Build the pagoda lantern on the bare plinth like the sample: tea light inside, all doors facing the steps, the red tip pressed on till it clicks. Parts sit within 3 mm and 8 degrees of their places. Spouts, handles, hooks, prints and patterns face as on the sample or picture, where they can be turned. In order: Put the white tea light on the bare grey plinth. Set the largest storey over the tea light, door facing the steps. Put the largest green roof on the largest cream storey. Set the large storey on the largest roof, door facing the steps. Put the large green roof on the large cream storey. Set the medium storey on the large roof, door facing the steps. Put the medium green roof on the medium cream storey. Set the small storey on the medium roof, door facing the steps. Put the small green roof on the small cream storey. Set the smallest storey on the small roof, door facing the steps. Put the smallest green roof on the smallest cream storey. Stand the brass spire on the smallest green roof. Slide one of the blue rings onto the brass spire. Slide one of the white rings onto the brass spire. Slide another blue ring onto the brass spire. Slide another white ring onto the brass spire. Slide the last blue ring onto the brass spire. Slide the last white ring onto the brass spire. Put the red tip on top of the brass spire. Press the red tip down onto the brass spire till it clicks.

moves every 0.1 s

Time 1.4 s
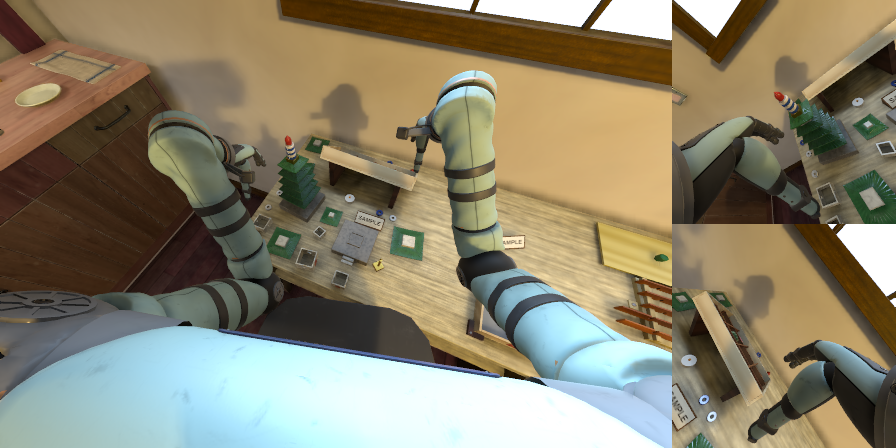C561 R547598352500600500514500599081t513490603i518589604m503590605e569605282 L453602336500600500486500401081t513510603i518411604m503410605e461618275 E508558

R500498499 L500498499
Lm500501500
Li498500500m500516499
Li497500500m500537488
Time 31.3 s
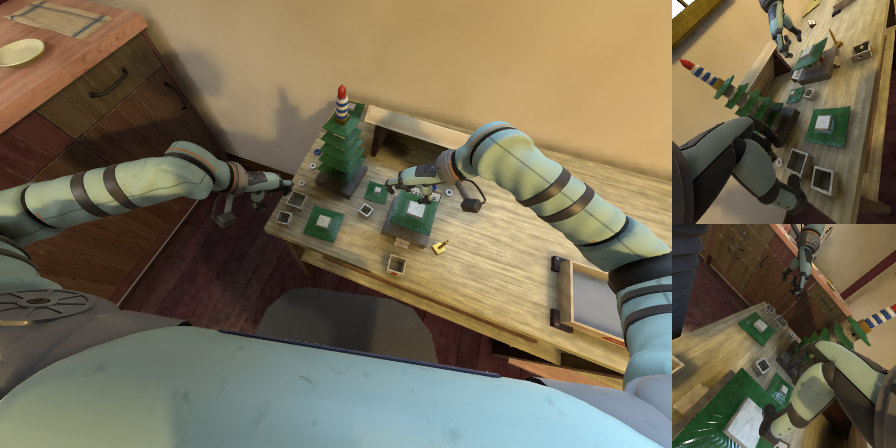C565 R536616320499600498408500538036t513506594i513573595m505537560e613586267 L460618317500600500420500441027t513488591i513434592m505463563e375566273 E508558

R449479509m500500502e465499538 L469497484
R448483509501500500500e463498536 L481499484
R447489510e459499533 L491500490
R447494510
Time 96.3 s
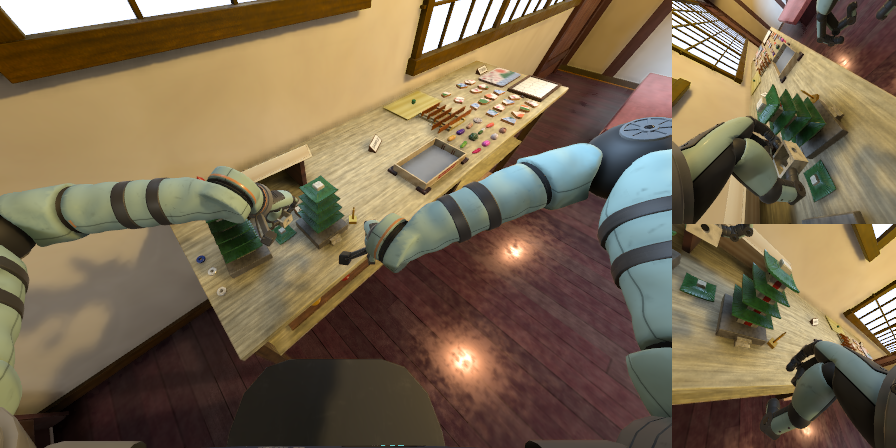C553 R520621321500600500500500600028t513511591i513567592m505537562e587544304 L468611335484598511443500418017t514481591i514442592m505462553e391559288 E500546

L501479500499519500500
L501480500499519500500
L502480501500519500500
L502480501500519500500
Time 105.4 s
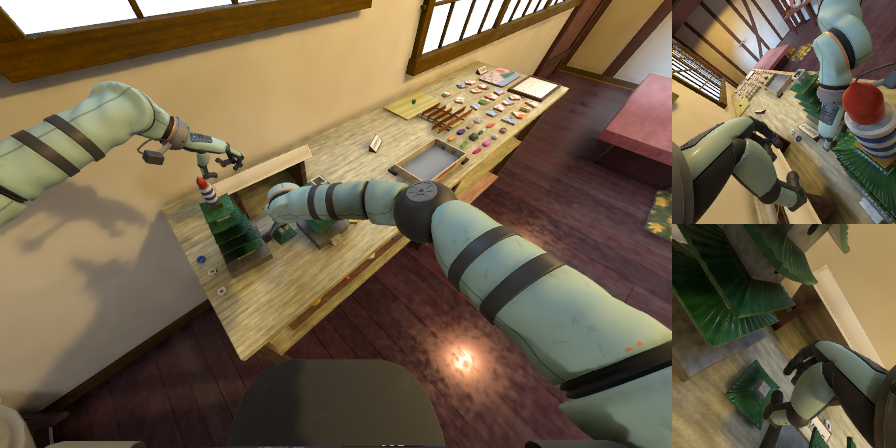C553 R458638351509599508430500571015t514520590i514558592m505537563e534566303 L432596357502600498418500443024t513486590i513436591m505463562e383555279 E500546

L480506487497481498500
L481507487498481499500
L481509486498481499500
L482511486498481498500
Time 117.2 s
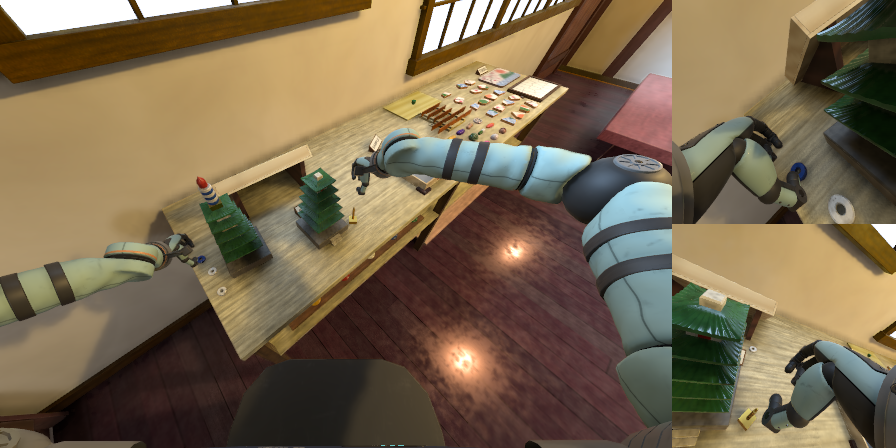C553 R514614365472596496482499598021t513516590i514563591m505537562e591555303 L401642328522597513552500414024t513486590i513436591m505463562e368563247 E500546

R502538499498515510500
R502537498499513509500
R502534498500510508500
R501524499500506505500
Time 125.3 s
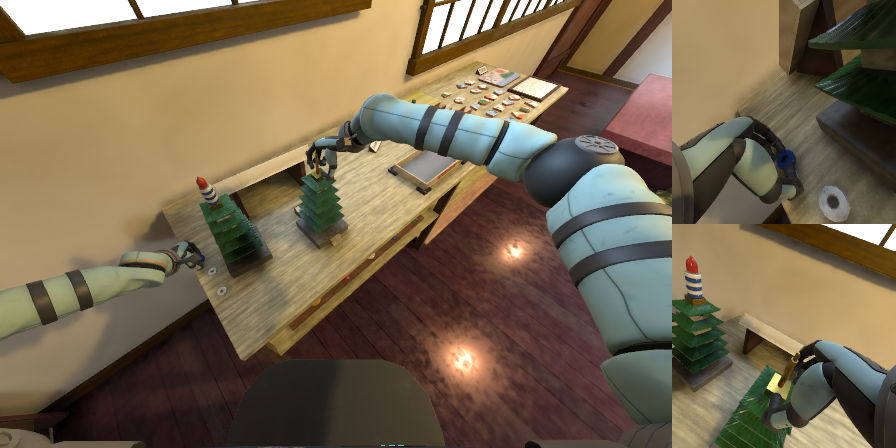C553 R489595358468591474434499575020t514517590i514562591m505537557e577552307 L401651328522597513552500414011t514478590i515446591m506463561e370569248 E500546

R501468498m500500504 L502468506500502500500t501494498i501507498m500500497
R502457499m500499503 L504458511499504500500m500500497
R507452503501499498500 L506452516500507500500
R514452508503499496500 L508450520500510500500t500495498m500500497
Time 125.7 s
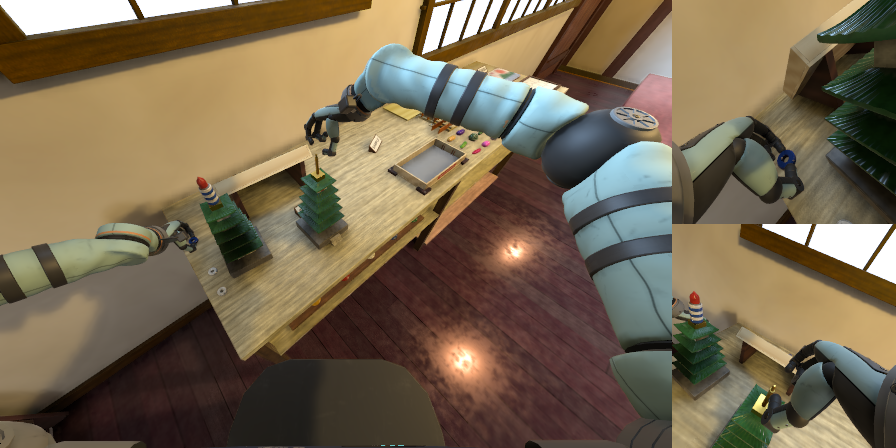C553 R490579359470592474433499574021t514516591i514563592m505536562e577543307 L403634333523597512546500411010t515477590i515446592m506463557e369559250 E500546

R523459514506498493500m500500501 L508450522500512500500
R531467521509498490500 L508450522500512500500t500496498i501506497m500500498
R536472524510497488500 L510450523500511500500m500500498
R538474525511497488500e496481497 L513452523500511500500i501506498m500500498
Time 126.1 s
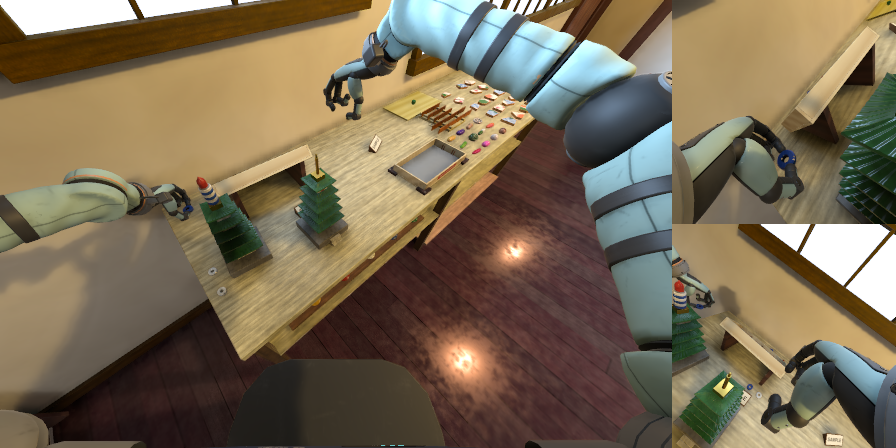C553 R504563369486598487430500572022t514516591i514563592m505536562e577534306 L407611344524597507528500404010t515477590i515446592m506463554e369549254 E500546

R538475525511497489500e495484498 L519454522500512500500t499497499m500499498
R536477524510498489500 L526457521500512500500
R529482519507499492500 L533462520500511500500
R521486513505499496500 L539466519501511500500i501505498
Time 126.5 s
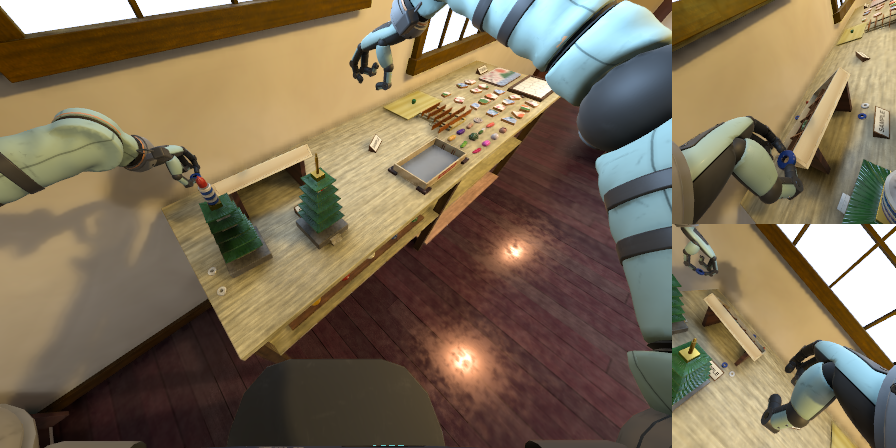C553 R518554380499600499428500569022t514516591i514563592m505536562e575528305 L419593354525597502511500401011t514477591i514446592m506462553e373547263 E500546

R512493506 L544472516501511500500e516502531
R505497500501500499500 L547476514500510499500t500498499m500500501e520501534
L549478512500510499500i501504498
R501499498 L550481509501510500500m500501502
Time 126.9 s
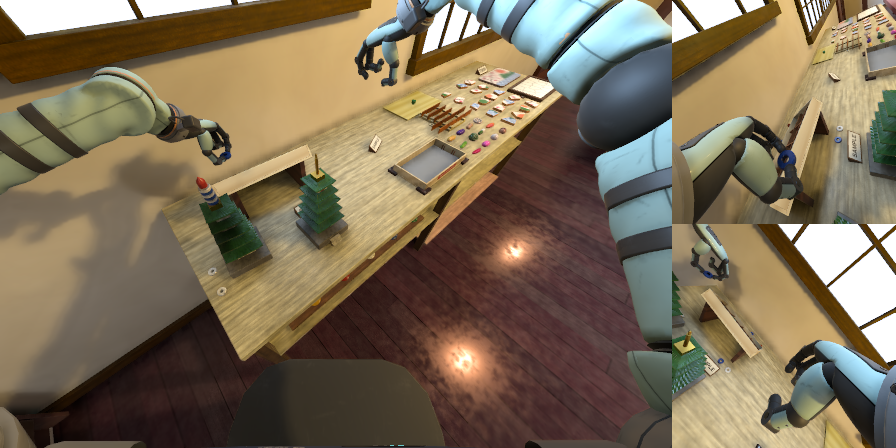C553 R520553381500600500428500569022t514516591i514563592m505536562e575528305 L439584360526597498495500400011t514477591i515446592m506462554e380548276 E500546

L552483507501510500500
L552485504500510500500
L553486500500510500500
L553487496501510500500
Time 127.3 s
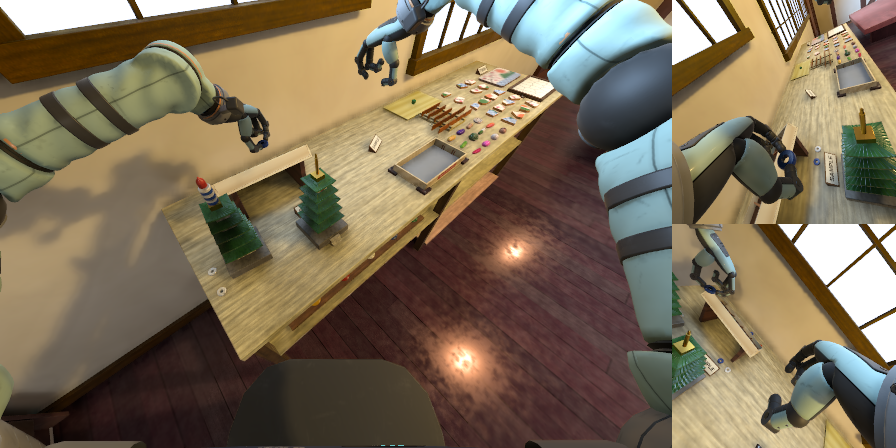C553 R520553381500600500428500569022t514516591i514563592m505536562e574528305 L459578362525597495481499402010t514477591i515446592m506463555e392548289 E500546

L553490493501510500500
L552492491500509499500
L548495491500506499500
L541499492500504500500
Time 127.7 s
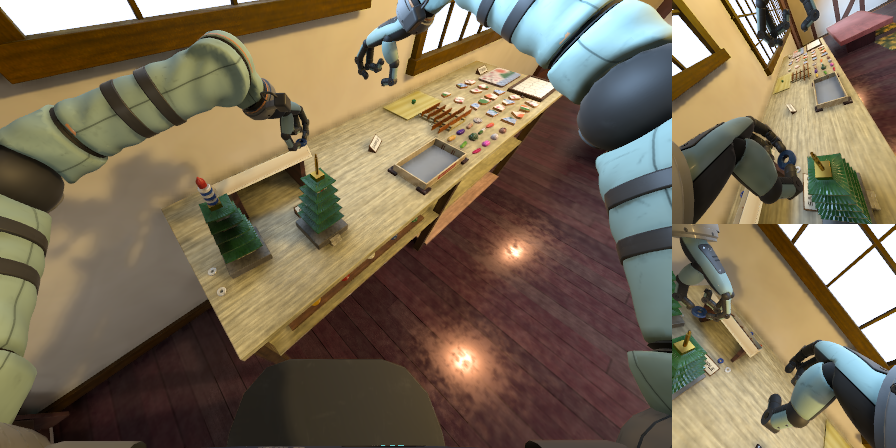C553 R520553381500600500428500569022t514516591i514563592m505536562e574528305 L484576359524597492468500405010t514477591i515446592m506463555e404547298 E500546

L527504494
L513506496
L504504498
hold
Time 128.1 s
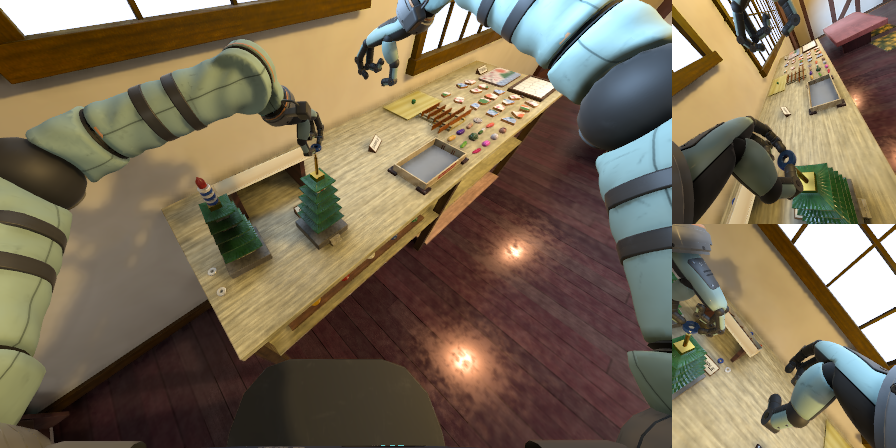C553 R520553381500600500428500569022t514516591i514563592m505536562e574528305 L489578358524597491467500405010t514477591i515446592m506463555e408548300 E500546

hold
hold
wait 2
L499499498
hold
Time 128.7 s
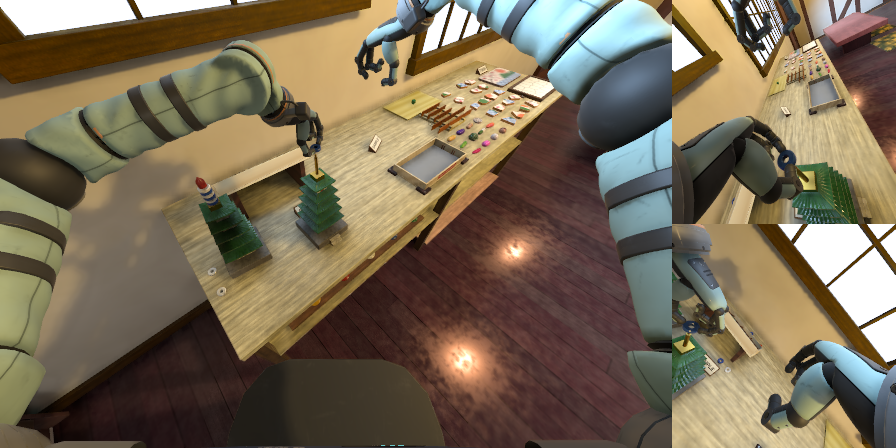C553 R520553381500600500428500569022t514516591i514563592m505536562e574528305 L489578358524597491467500405010t514477591i515446592m506463555e408548300 E500546

hold
hold
L500500499
L500501499
hold
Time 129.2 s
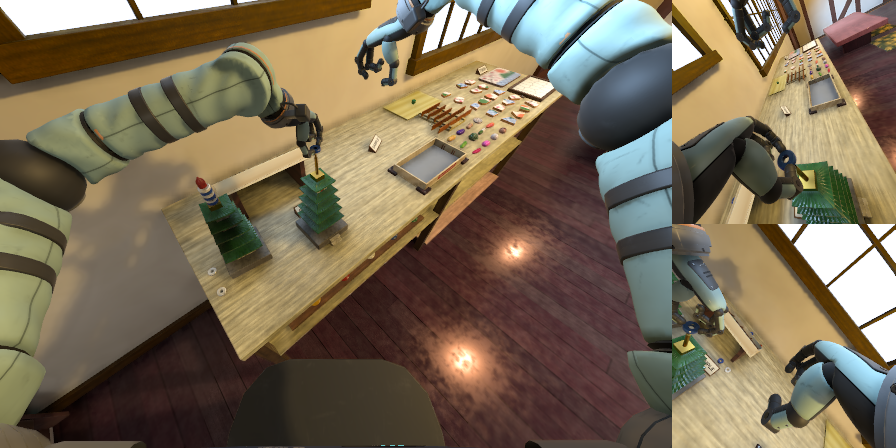C553 R520553381500600500428500569022t514516591i514563592m505536562e574528305 L489579358524597491468500405010t514477591i515446592m506463555e408549300 E500546

hold
hold
L500501498501500500500
L500503498
L500505499
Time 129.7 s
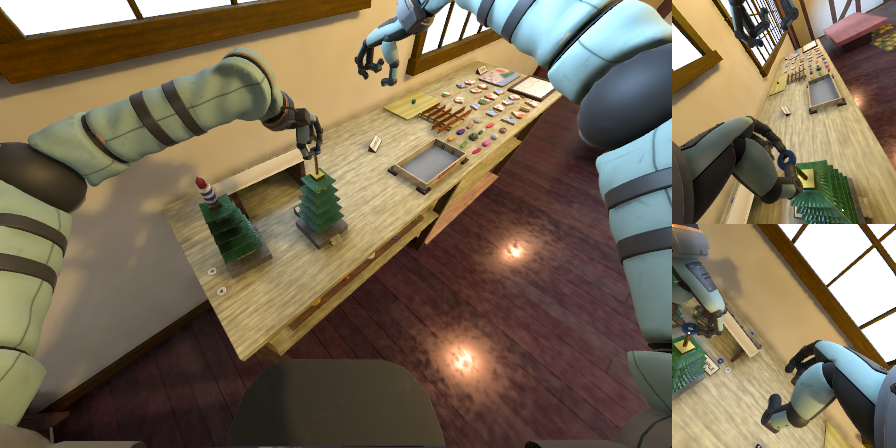C553 R520553381500600500428500569022t514516591i514563592m505536562e574528305 L489580358524597492468500405010t514477591i515446592m506463555e408549300 E500546

L500507499
L500508499
L500508498
L500509498t501498499
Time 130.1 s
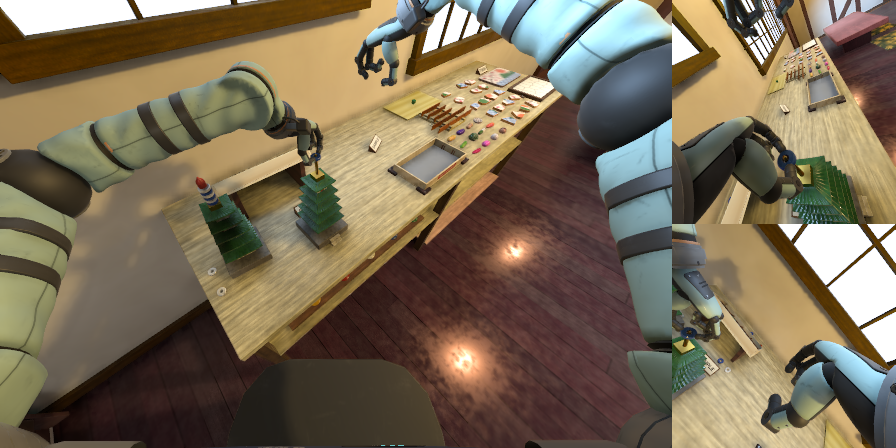C553 R520553381500600500428500569022t514516591i514563592m505536562e574528305 L489584358524597492467500405010t514477591i515446592m506463555e407552300 E500546

L500510499
L501511499
L500512499
L500511499
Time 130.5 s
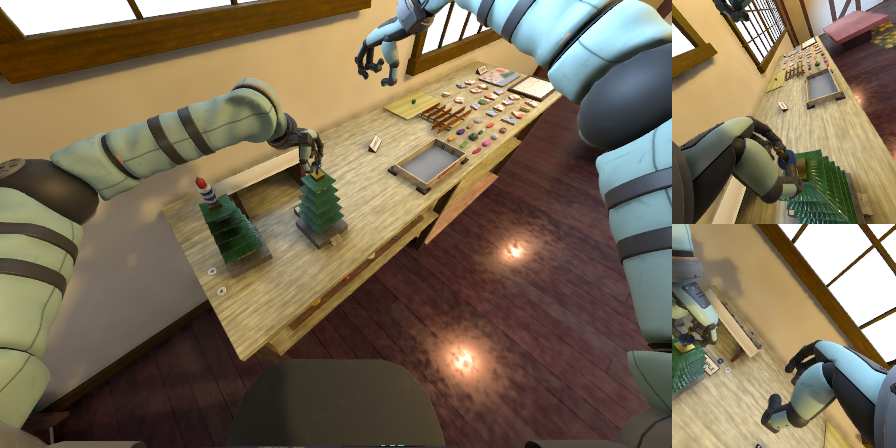C553 R520553381500600500428500569022t514516591i514563592m505536562e574528305 L489590358524597492467500405010t515477591i515446592m506463555e407555300 E500546

L500511498
L500509498
L500507499
L500505499
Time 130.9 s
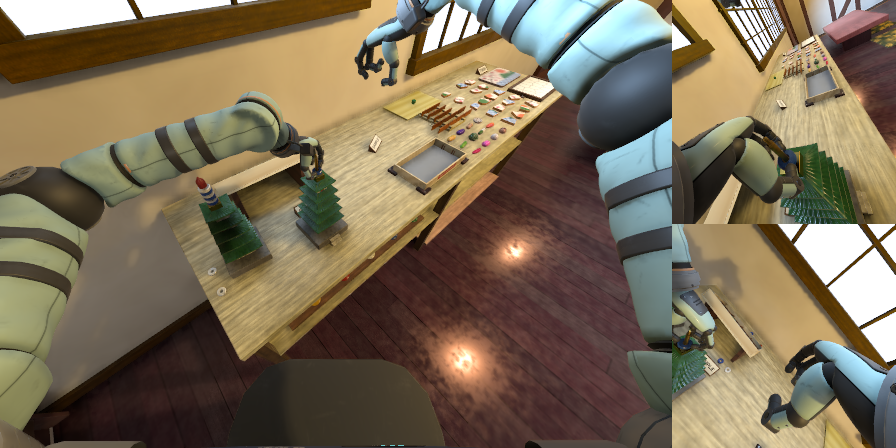C553 R520553381500600500428500569022t514516591i514563592m505536562e574528305 L489594358524597492467500405010t515477591i515446592m506463555e407558299 E500546

L501503499
L501501499
hold
hold
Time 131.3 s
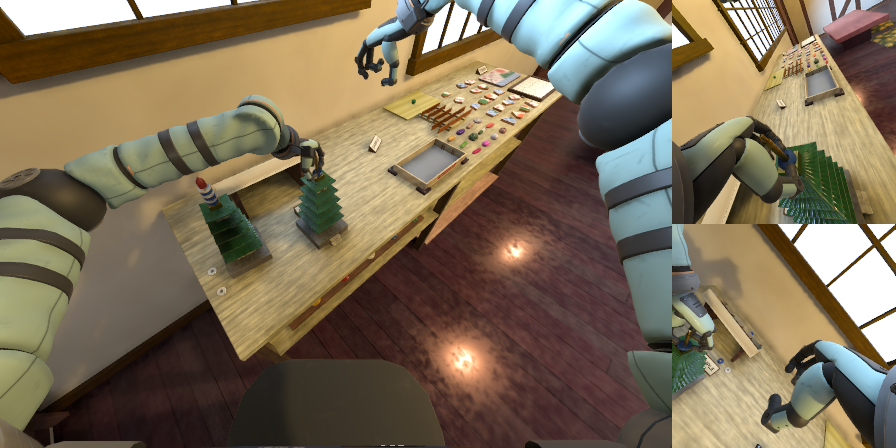C553 R520553381500600500428500569022t514516591i514563592m505536562e574528305 L489595358524597492467500405010t515477591i515446592m506463555e407558299 E500546

Lt500497498i500505498m500499499
hold
hold
L500499499t500498499i501504499
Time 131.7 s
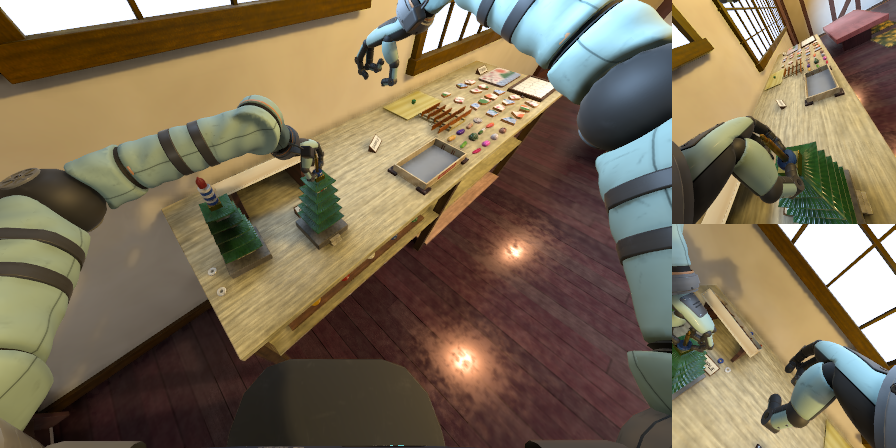C553 R520553381500600500428500569022t514516591i514563592m505536562e574528305 L489595358524597492467500405011t516477591i515446592m505462554e407558299 E500546

Lt500499500i500501500
Lt500501500i500499500
L500498499t500502500
L500497499t500503500i500498500
